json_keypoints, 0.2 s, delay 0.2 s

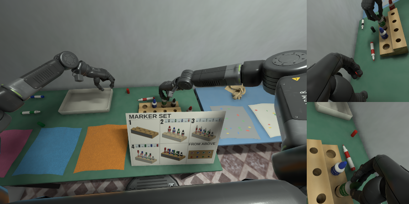R 536 -107 120, 2 -2 -100, 71 70 0, 10, tips 14 32 124, 24 57 126, 6 57 126, -10 43 56, -22 42 51. L 562 224 203, 0 0 -100, -46 89 0, 34, tips 15 -22 124, 24 -71 125, 6 -71 125, -10 -40 66, -22 -40 59. Base. Head -4 52. Camera 68 -5 680, 61 -4 -79, -7 -100 0
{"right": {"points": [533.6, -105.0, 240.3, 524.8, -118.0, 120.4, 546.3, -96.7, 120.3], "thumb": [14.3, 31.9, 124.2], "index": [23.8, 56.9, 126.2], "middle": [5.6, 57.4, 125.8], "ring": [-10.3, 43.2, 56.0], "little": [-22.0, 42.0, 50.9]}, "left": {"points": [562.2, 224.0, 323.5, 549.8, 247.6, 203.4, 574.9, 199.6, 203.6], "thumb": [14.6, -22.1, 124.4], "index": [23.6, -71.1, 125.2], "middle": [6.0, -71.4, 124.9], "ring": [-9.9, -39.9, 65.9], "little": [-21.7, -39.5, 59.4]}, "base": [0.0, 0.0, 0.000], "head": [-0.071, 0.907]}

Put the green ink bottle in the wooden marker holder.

{"right": {"points": [533.2, -104.2, 230.6, 528.1, -113.5, 110.6, 542.4, -99.5, 110.6], "thumb": [16.0, 49.8, 118.2], "index": [21.4, 45.7, 122.1], "middle": [5.4, 49.6, 122.4], "ring": [-10.6, 42.7, 55.5], "little": [-21.6, 41.9, 50.9]}, "left": {"points": [562.3, 224.0, 323.4, 549.8, 247.9, 203.4, 575.0, 199.6, 203.5], "thumb": [14.7, -22.0, 124.4], "index": [23.6, -71.0, 125.1], "middle": [6.0, -72.0, 124.8], "ring": [-10.0, -40.2, 65.3], "little": [-21.5, -39.5, 59.5]}, "base": [0.0, -0.1, 0.000]}
